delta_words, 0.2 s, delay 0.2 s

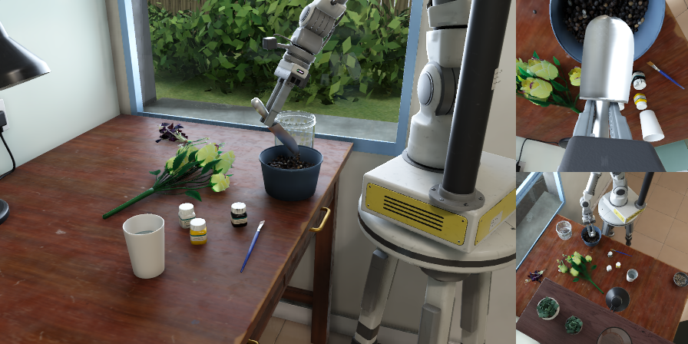R 18 377 1088, -46 86 -22, 33 -6 -94, 17. Camera 567, 0 42 91, 100 1 0

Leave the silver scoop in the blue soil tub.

R right 10 down 59 away 3 tipaway 3 tipright 9 close 16
